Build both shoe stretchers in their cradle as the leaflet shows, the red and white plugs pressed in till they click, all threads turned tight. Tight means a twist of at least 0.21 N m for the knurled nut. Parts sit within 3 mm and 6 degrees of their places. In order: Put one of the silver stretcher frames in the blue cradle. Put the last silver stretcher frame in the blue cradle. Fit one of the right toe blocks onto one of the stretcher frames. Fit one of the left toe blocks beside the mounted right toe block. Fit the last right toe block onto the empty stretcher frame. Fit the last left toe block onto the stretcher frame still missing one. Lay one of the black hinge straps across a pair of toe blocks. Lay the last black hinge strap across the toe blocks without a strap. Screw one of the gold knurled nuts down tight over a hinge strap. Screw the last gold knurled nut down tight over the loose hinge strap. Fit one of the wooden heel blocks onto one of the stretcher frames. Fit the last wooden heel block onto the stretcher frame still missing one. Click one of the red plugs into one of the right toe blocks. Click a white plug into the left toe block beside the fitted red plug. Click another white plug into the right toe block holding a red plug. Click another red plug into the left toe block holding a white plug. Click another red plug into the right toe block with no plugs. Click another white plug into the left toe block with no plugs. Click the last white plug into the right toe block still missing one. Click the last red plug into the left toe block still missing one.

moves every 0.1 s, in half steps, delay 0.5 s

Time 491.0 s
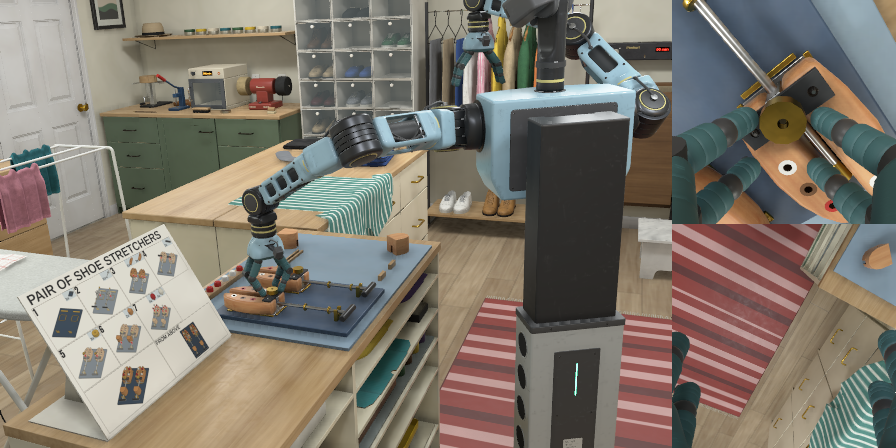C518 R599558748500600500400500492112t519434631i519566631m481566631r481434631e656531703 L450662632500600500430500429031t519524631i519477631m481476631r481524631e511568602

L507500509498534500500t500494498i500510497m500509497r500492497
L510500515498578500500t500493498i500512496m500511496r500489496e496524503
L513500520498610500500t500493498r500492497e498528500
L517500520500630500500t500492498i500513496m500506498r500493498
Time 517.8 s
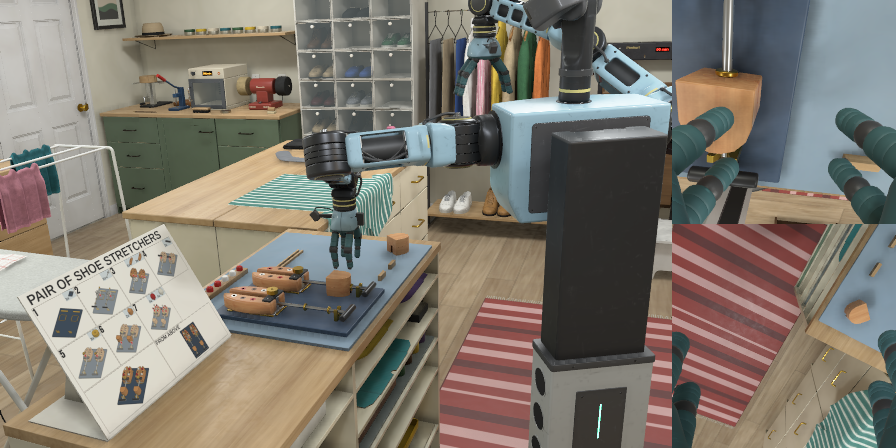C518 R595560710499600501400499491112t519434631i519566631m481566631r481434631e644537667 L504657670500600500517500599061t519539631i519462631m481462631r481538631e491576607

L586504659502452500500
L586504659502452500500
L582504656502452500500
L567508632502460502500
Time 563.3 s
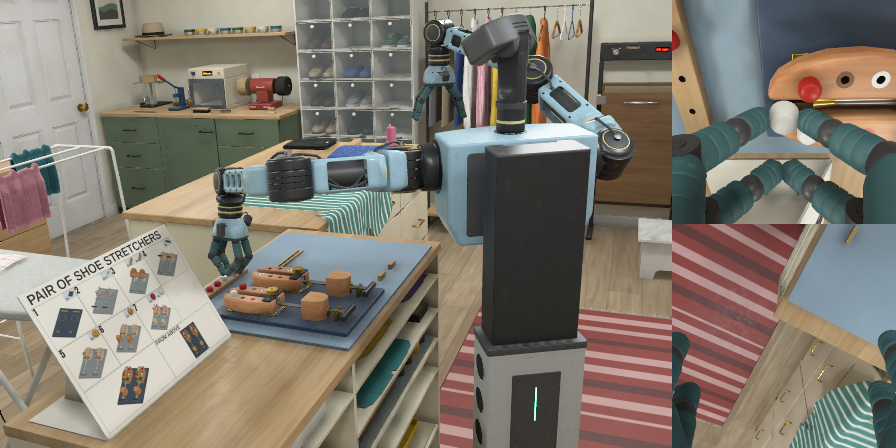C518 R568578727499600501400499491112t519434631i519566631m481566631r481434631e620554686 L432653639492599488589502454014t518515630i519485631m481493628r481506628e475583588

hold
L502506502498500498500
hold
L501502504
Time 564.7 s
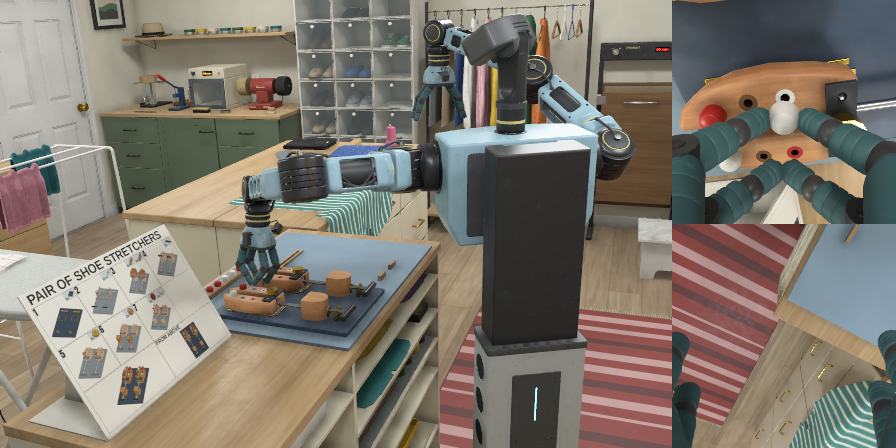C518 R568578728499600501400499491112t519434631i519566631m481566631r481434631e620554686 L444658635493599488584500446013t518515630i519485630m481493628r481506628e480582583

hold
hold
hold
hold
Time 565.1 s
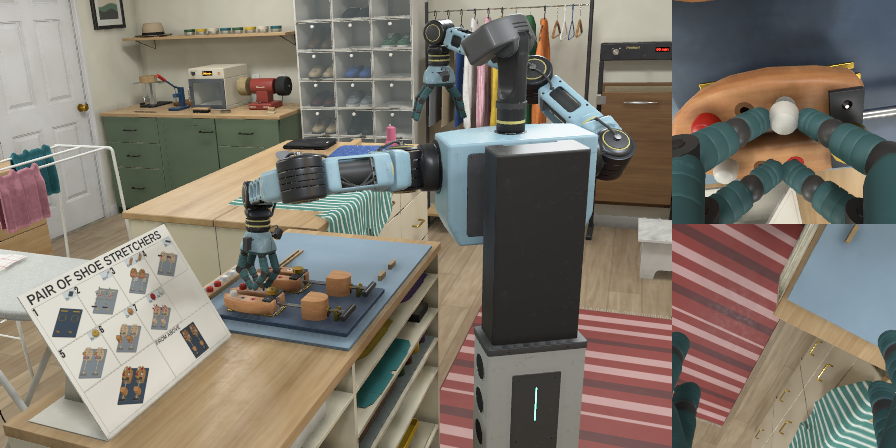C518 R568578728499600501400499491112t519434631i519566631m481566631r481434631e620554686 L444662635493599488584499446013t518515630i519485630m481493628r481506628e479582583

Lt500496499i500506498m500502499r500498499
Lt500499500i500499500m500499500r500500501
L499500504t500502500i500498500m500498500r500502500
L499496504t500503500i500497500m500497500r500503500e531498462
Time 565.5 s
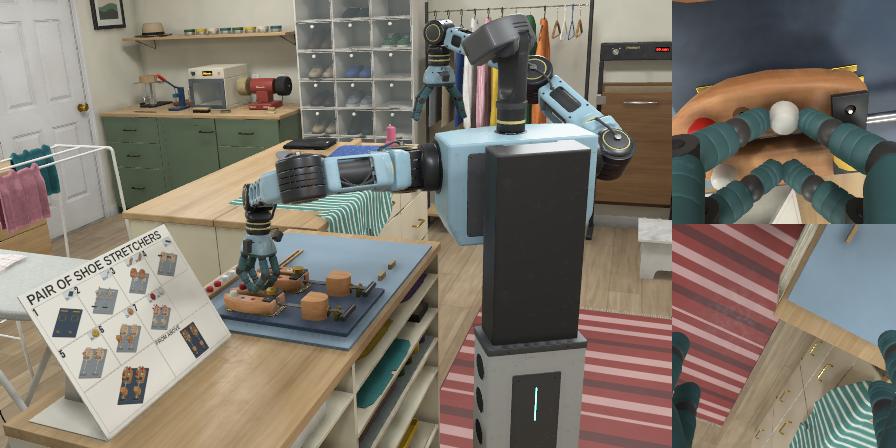C518 R568578728499600501400499491112t519434631i519566631m481566631r481434631e620554686 L444663635493599488584500446013t518515630i519485630m481493628r481506628e479582583

L500490502
L500486502i500500501m500494503r500506503
L502486502t500492498i500511497m500505499r500496499
L502488502t500484494i500524490m500518492r500482491
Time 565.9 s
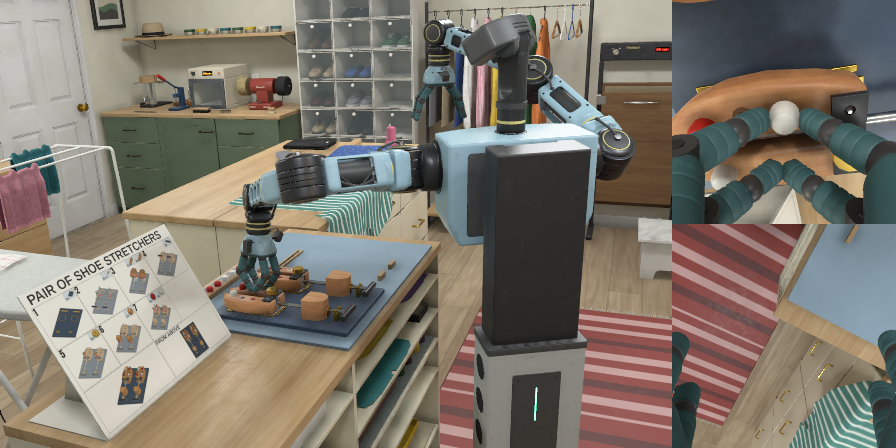C518 R568578728499600501400499491112t519434631i519566631m481566631r481434631e620554686 L444663635493599488584500446017t518516631i519483631m481491628r481507629e479582583

Lt500498500i500504499m500502500r500499500
Li500494503m500492503r500509503
Lt500506503m500492503
Lt500499501i500497502m500498502r500503502
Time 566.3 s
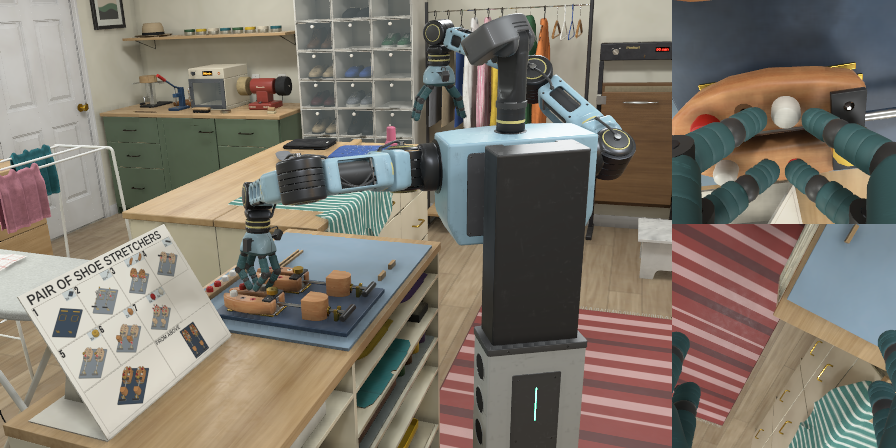C518 R568578728499600501400499491112t519434631i519566631m481566631r481434631e620554686 L444661635493599488584500446019t518518631i519482631m481488629r481510629e479583583

Lt500495498i500508497m500508497r500491497
Lt500497501i500502501m500502501r500498501
Lt500493498i500511496m500511496r500489496
Lt500501501i500497502m500497502r500504502
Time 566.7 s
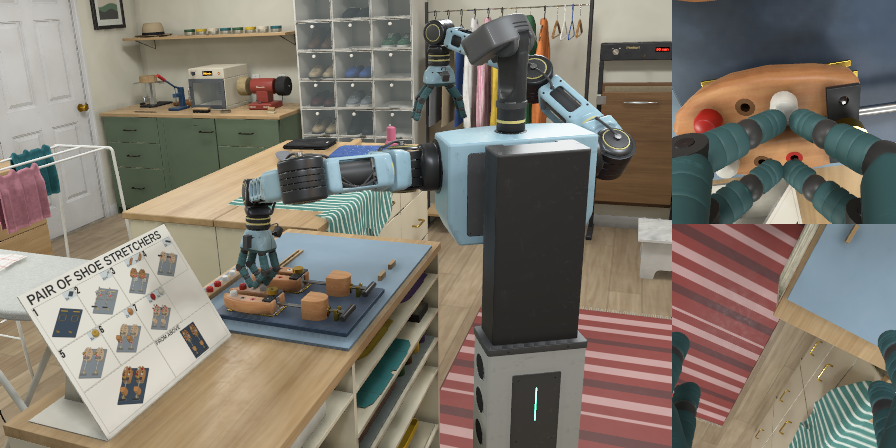C518 R568578728499600501400499491112t519434631i519566631m481566631r481434631e620554686 L444659635493599488584500446009t518514630i519488630m481488630r481511630e480582582

hold
L499504504
L499512504
L499522504r500501500
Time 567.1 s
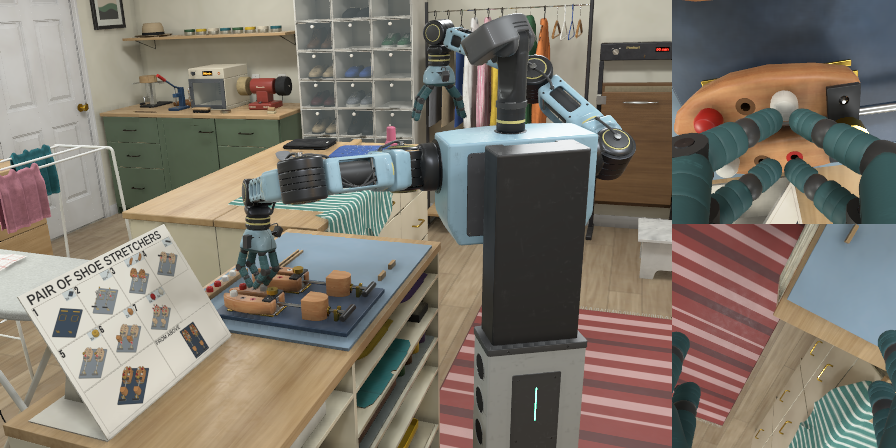C518 R568578728499600501400499491112t519434631i519566631m481566631r481434631e620554686 L444659635493599488584500446002t518510630i519492630m481491630r481508630e480582582

L500526502
L500526502
L500526502
hold
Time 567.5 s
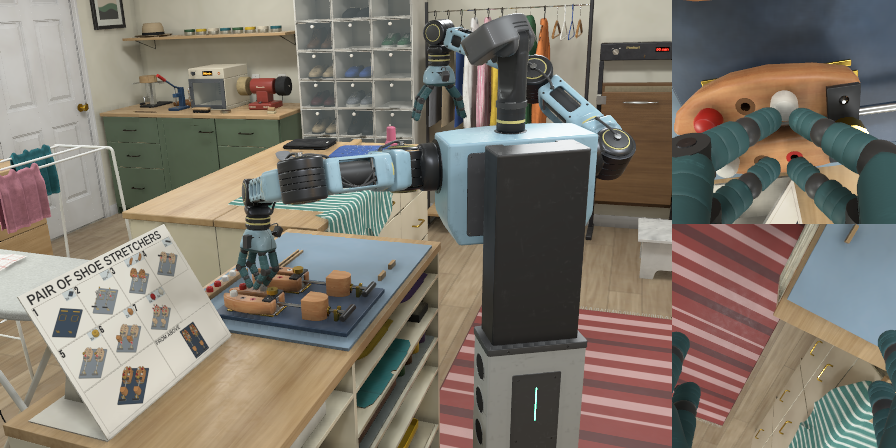C518 R568578728499600501400499491112t519434631i519566631m481566631r481434631e620554686 L444660635493599488584500446005t518511631i519490631m481489631r481511631e479582583

Lt500499500i500503499m500504498r500496498
Lt500496499i500508498m500509497r500491497
Li500508498m500508497r500492497
hold
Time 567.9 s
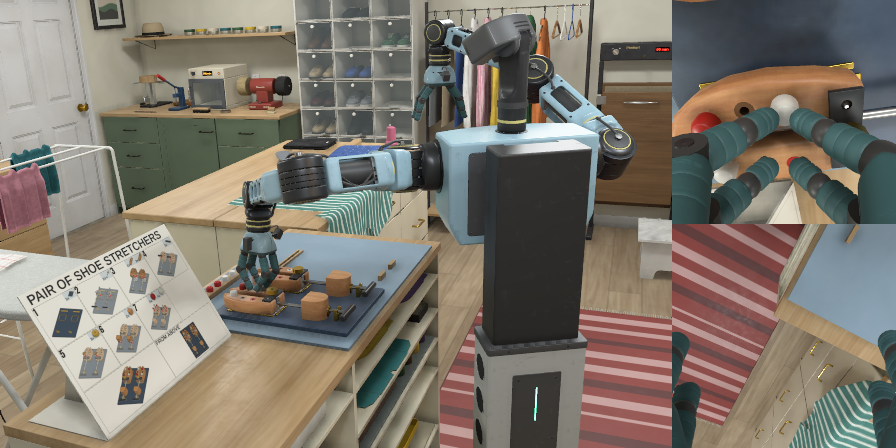C518 R569578727499600501400499491112t519434631i519566631m481566631r481434631e620554686 L444661635493599489584500446006t518511630i519489630m481489631r481511631e479583583

hold
L497512504
L498504502t500498500i500505499m500503499r500497499
L498498502t500499500i500502500m500501500r500499500
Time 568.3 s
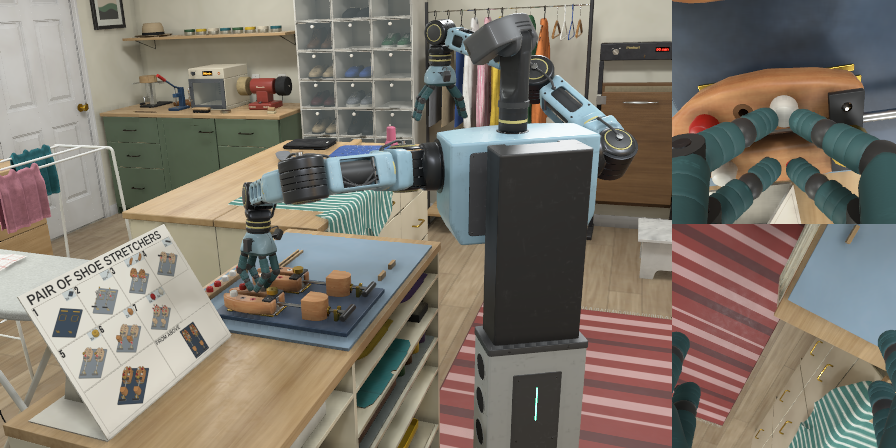C518 R569578727499600501400499491112t519434631i519566631m481566631r481434631e620554686 L444662635493599489584500446005t518510630i519489630m481493630r481507629e479583583

L500492502498500502500t500501500i500498500m500499500r500501500
L500482502m500499500r500501500e536492460
L499472504i500499500e536494460
L489472511500496502500t500506500i500494500m500492500r500508500
L473480523498492500500t500508501i500492501m500488501r500512501
L438490544498484500500t500507501m500489501r500511501
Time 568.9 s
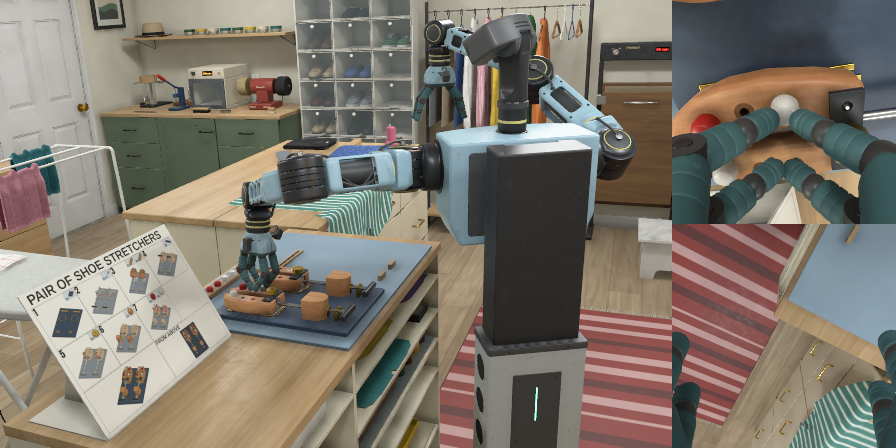C518 R568578728499600501400499491112t519434631i519566631m481566631r481434631e620554686 L444661635493599489584500446006t518511630i519489630m481493630r481507630e479582583

L407496564498476500500t500504501i500495501m500493501
L383500577500470500500
L374502584500466502500t501501500m500498500r500502500e455524581
L370506586502464502500e457530593
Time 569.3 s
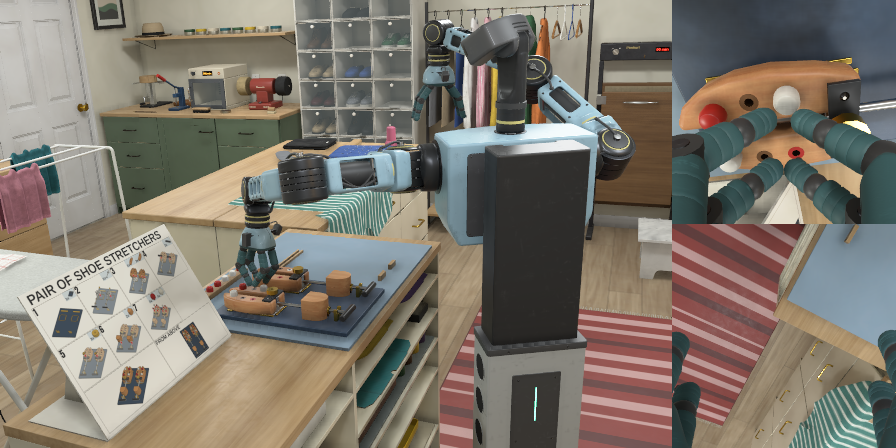C518 R568578727499600501400499491112t519434631i519566631m481566631r481434631e620554686 L443657636492599489585500447016t518516630i519484630m481487630r481514630e479582583

L374510584501466504500t500501500
L396524571501472504500
L422538552499480504500
L453542532499488504500
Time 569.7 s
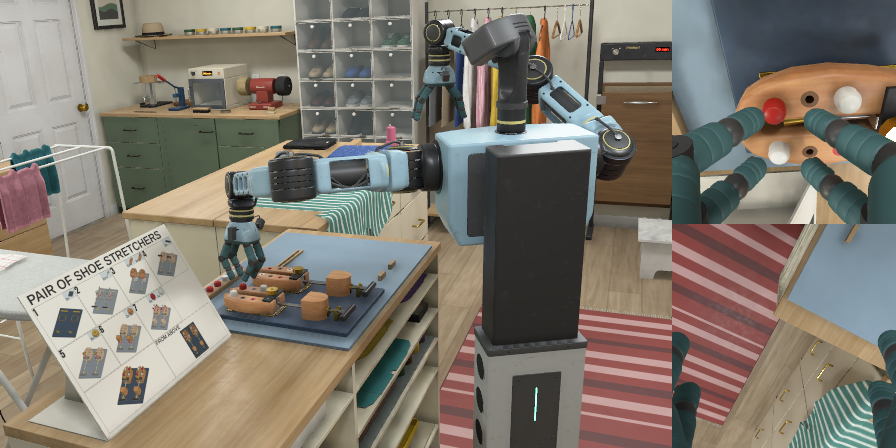C518 R568578728499600501400499491112t519434631i519566631m481566631r481434631e620554686 L427656645496599487592499460024t518520631i519480631m481480631r481520631e470585597

L474538517
L489526507
hold
L497508504
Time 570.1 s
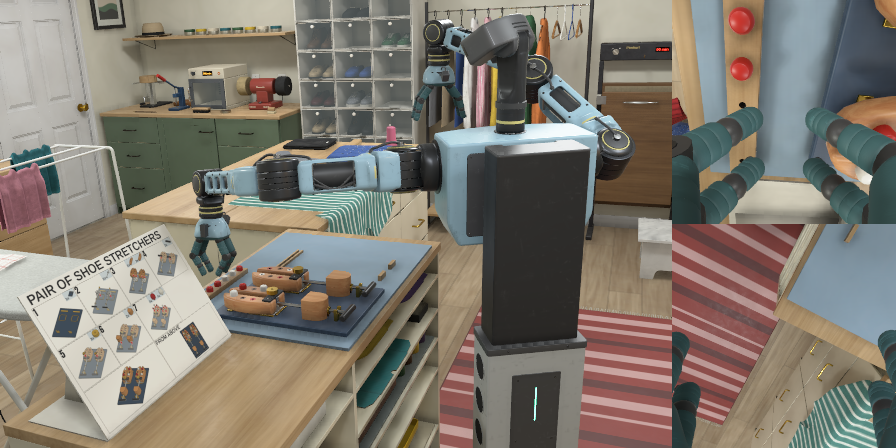C518 R568578728499600501400499491112t519434631i519566631m481566631r481434631e620554686 L410659656498599486597498475025t518521631i519479631m481479631r481521631e464591617

hold
hold
hold
hold
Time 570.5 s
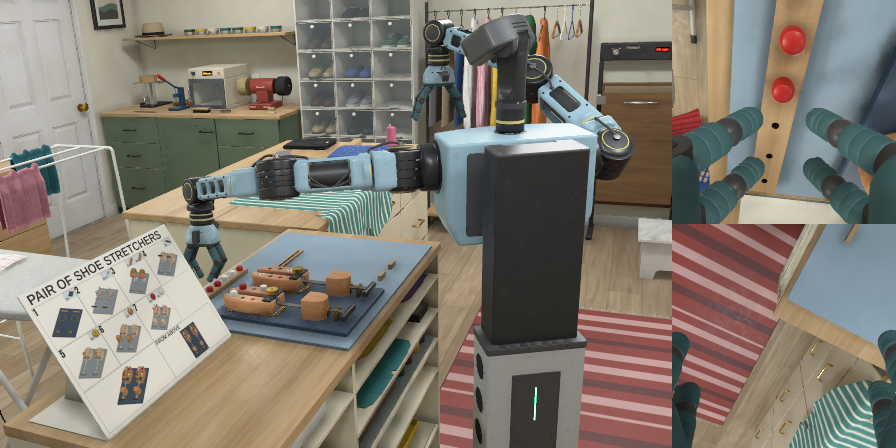C518 R568578728499600501400499491112t519434631i519566631m481566631r481434631e620554686 L407663658497599486598500478025t518521631i519479631m481479631r481521631e464592622

hold
L497520504
L497538504
L497544504
L498538502
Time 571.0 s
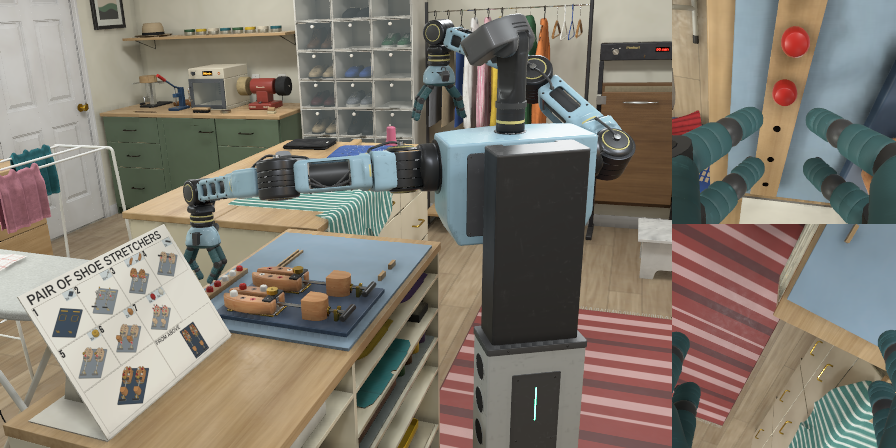C518 R568578728499600501400499491112t519434631i519566631m481566631r481434631e620554686 L407664658497599486597500478025t518521631i519479631m481479631r481521631e464592622

L497530504
L498524502
L497518504
L497512504
L497508504
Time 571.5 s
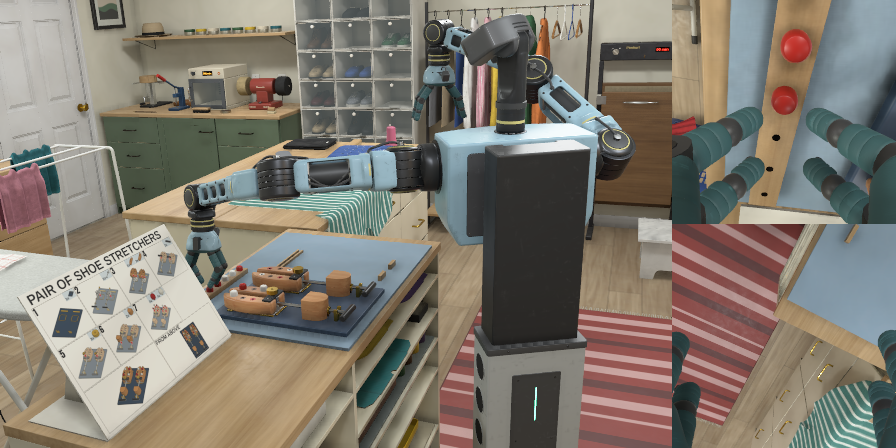C518 R568578728499600501400499491112t519434631i519566631m481566631r481434631e620554686 L407669658497599486597500478025t518521631i519479631m481479631r481521631e464593624

hold
hold
Lt500495500i500505500m500505500r500496500
hold
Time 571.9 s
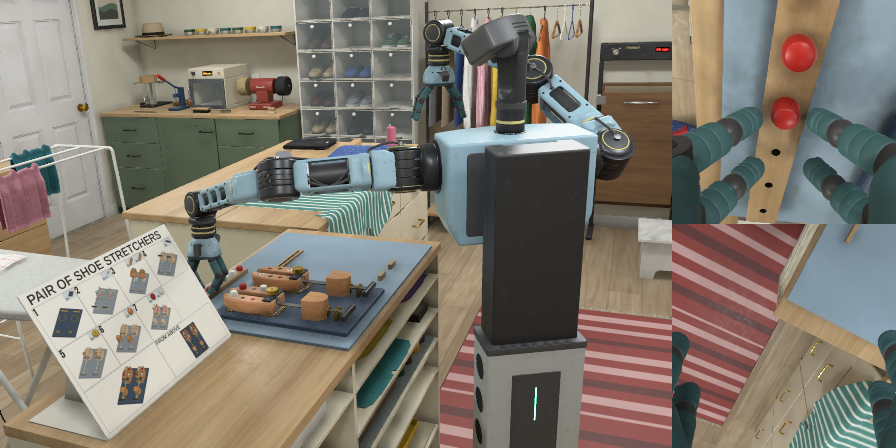C518 R568578728499600501400499491112t519434631i519566631m481566631r481434631e620554686 L407672658497599486597500478025t518521631i519479631m481479631r481521631e464594625

Lt500495500i500505500r500496500
Lt500495500i500505500m500505500r500496500
Lt500498500i500502500m500505500r500496500
Lt500500499i500501499r500496500
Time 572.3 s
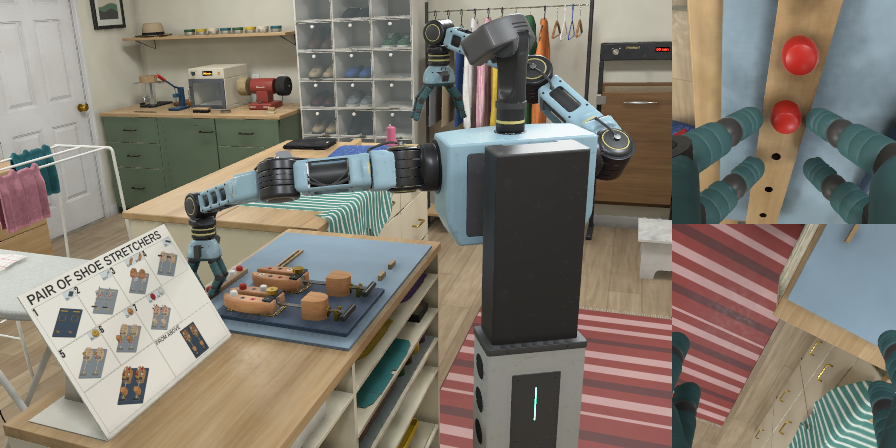C518 R568578728499600501400499491112t519434631i519566631m481566631r481434631e620554686 L407672658497599486597500478021t518519631i519481631m481481631r481519631e464594625

Lt500497499i500506498m500502499r500498499
Lt500493497i500510496m500506497r500494497
Lt500490497i500515495m500510496r500490496
Lm500509496
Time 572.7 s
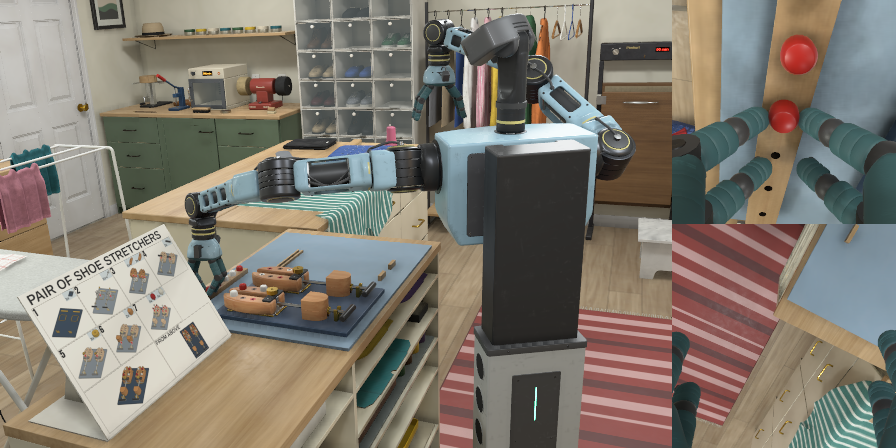C518 R568578728499600501400499491112t519434631i519566631m481566631r481434631e620554686 L407672658497599487597500478016t518516631i519483632m481487631r481515631e464594625

hold
hold
L497492504
L497478504
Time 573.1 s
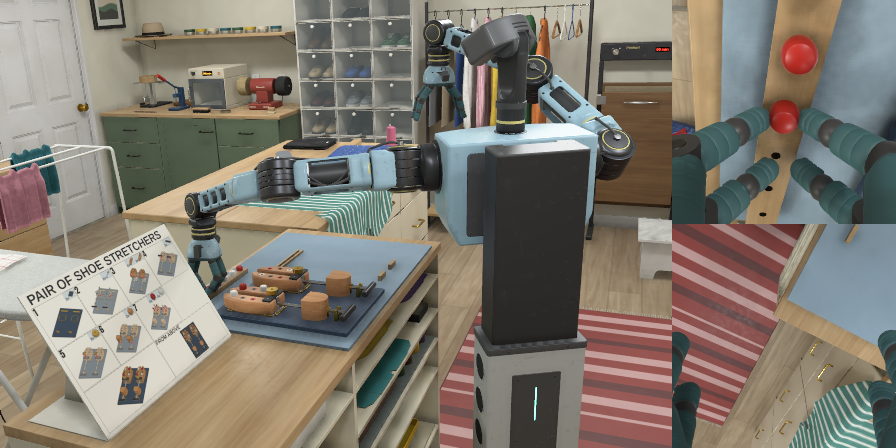C518 R568578728499600501400499491112t519434631i519566631m481566631r481434631e620554686 L407672658497599487597500478014t518515631i519485631m481492629r481509628e464594625

L497456504
L502436500
L511414489
L528402473
L554422441e529466355
L581452410e547468329
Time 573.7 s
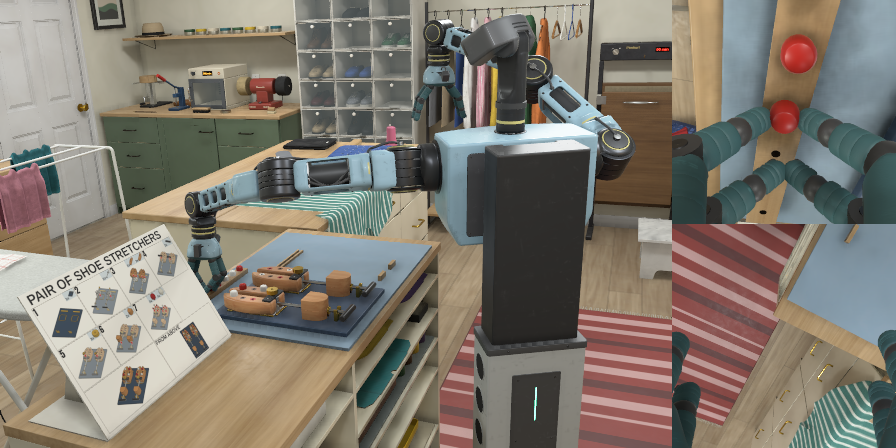C518 R568578728499600501400499491112t519434631i519566631m481566631r481434631e620554686 L407669658497599486597500478013t518515631i519485631m481494628r481507628e464593624

L602482386
L613496378
L620502375e603468328
L617502380e616472342
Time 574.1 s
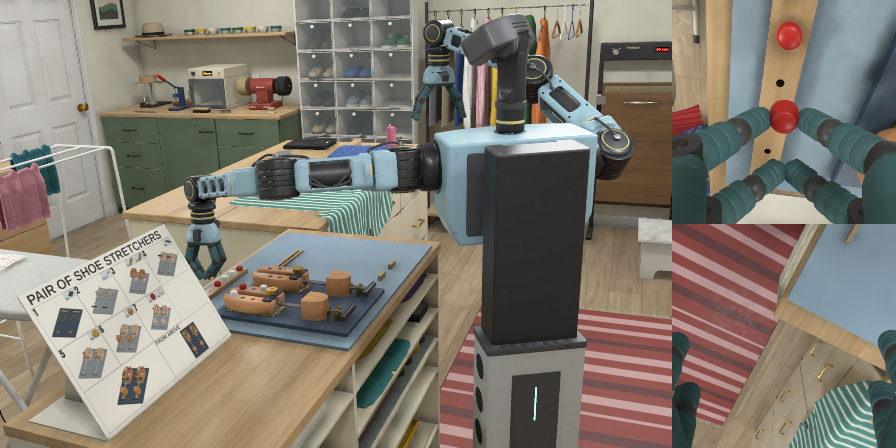C518 R568578728499600501400499491112t519434631i519566631m481566631r481434631e620554686 L410656654496599487597501477013t518515631i519485631m481494628r481507628e465589614

L600510402
L574518429
L546526460
L522530483
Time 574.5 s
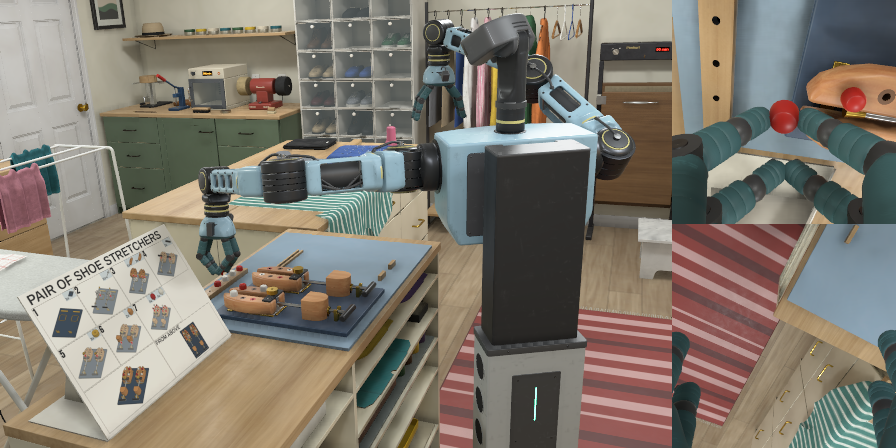C518 R568578727499600501400499491112t519434631i519566631m481566631r481434631e620554686 L424653639495599487597502477013t518515631i519485631m481494628r481507628e474585590

L509522495
L502514500
hold
hold
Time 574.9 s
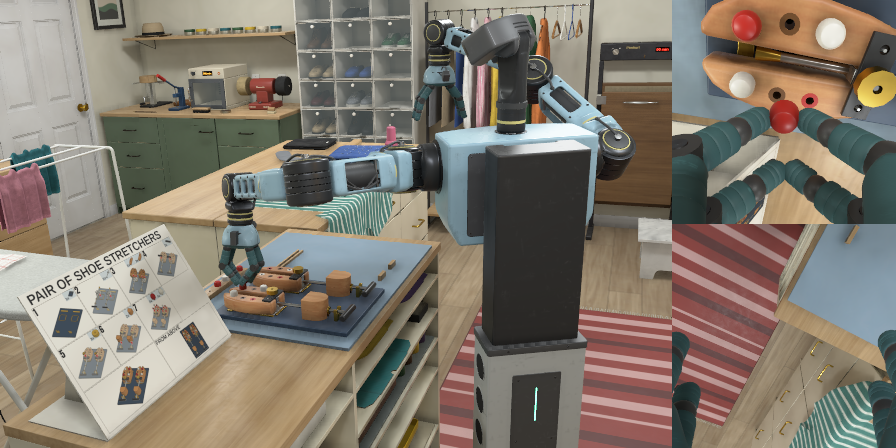C518 R568578727499600501400499491112t519434631i519566631m481566631r481434631e620554686 L438654623495599487597502477013t518515631i519485631m481494628r481507628e485582577

hold
hold
L501512504
L502520502
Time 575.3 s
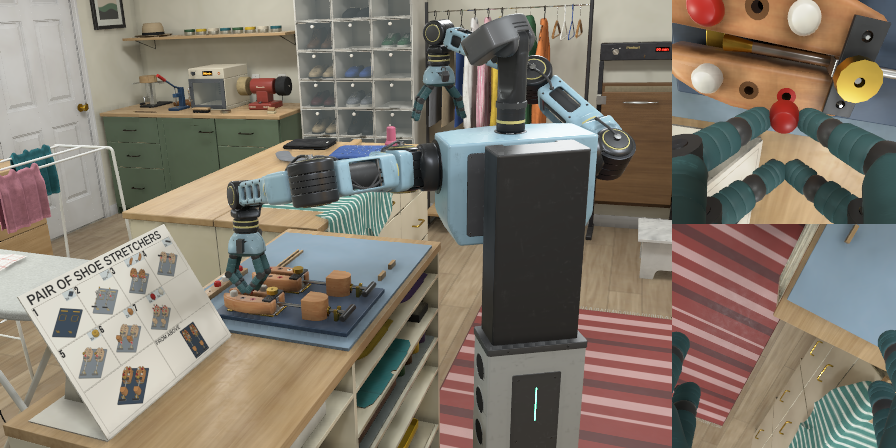C518 R568578728499600501400499491112t519434631i519566631m481566631r481434631e620554686 L440657622497599486597500478013t518515631i519485631m481494628r481507628e485582576

L502524502
L502520502
L499518504
L499518504
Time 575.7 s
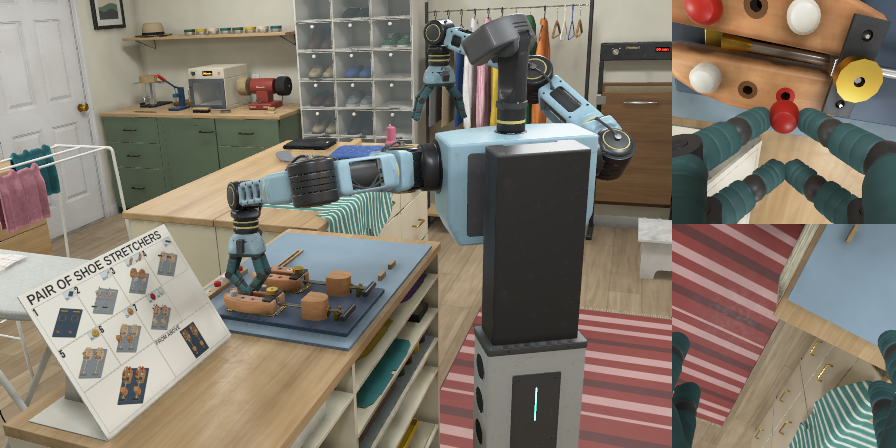C518 R568578728499600501400499491112t519434631i519566631m481566631r481434631e620554686 L440658622497599486597500478013t518515631i519485631m481494628r481507628e485582577

hold
hold
hold
hold
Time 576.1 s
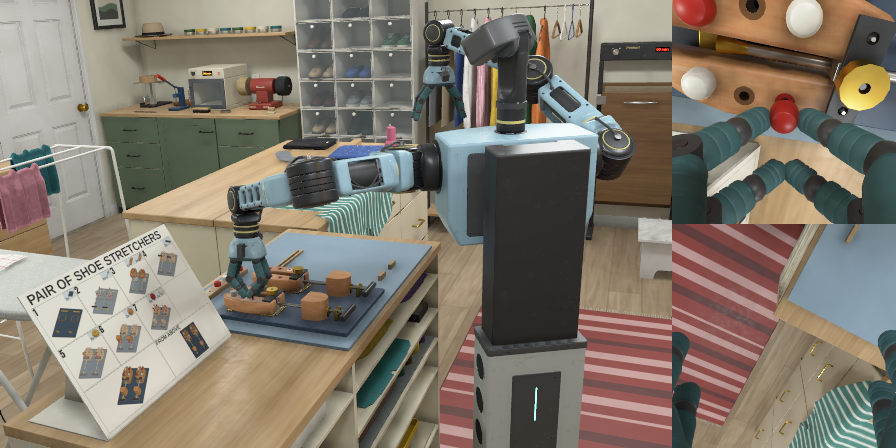C518 R568578728499600501400499491112t519434631i519566631m481566631r481434631e620554686 L440661622497599486597500478013t518515631i519485631m481494628r481507628e484583577

Lt500493498i500511496m500503499r500497499
L502500502t500498500i500504499m500501500r500499500
L502498502t500501500i500499500m500499500r500501500
L501496504t500503500i500497500m500497500r500503500e530502472
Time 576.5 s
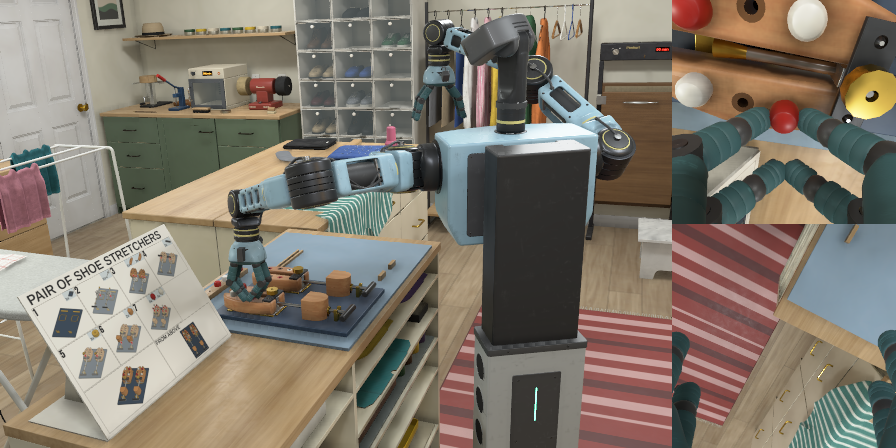C518 R568578728499600501400499491112t519434631i519566631m481566631r481434631e620554686 L440662622497599486597500478013t518515631i519485631m481494628r481507628e484583577

L499492504t500503500i500496500m500496500r500504500
L499488504t500498500i500502500m500501500r500499500
L499486504t500498499i500504499m500496502r500504502
L501490504t500493497i500512496m500504499r500496499
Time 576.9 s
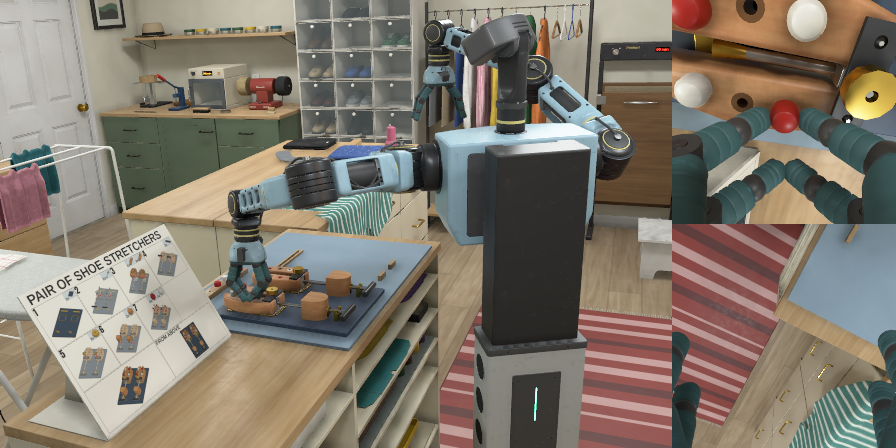C518 R568578728499600501400499491112t519434631i519566631m481566631r481434631e620554686 L440662622497599486597500478016t518516631i519484632m481493628r481508628e484583577

L501494504t500498500i500502500m500494503r500505503
Lm500495502r500504502
Lm500494502
Lt500497501i500501501m500501501r500499501
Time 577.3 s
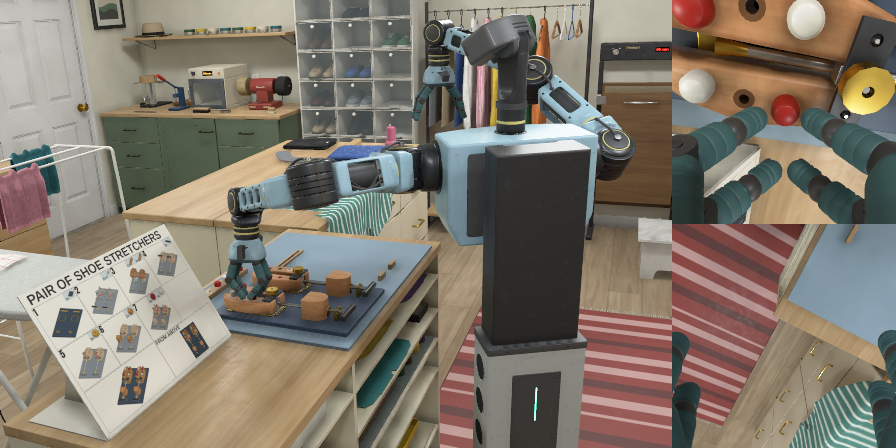C518 R568578728499600501400499491112t519434631i519566631m481566631r481434631e620554686 L440660622497599487597500478016t518516631i519484631m481491629r481510629e485583577

Lt500495498i500508497m500508497r500492497
L500502502t500498500i500502500m500502500r500497500
hold
L500504502i500498501r500502501
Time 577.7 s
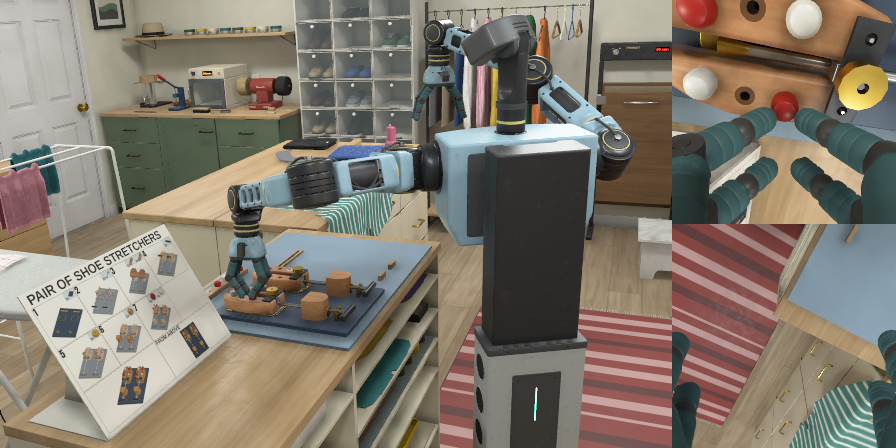C518 R568578728499600501400499491112t519434631i519566631m481566631r481434631e620554686 L440659622497599486597500478011t518514631i519486631m481487631r481514631e485583577

L500512502
L501522504
L501526504
L501526504
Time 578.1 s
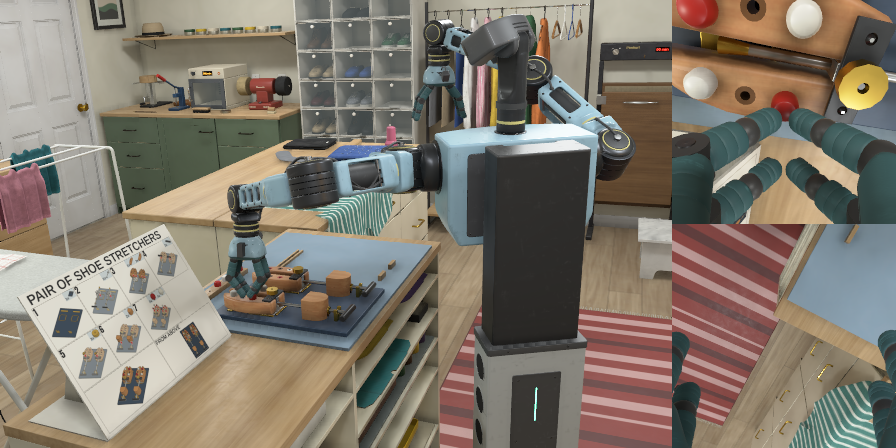C518 R568578728499600501400499491112t519434631i519566631m481566631r481434631e620554686 L440660622497599486597500478006t518511631i519489631m481490631r481510631e485583577

L499526504t501500500
Lt501500500
hold
Lt500498500i500503500m500504499r500496499
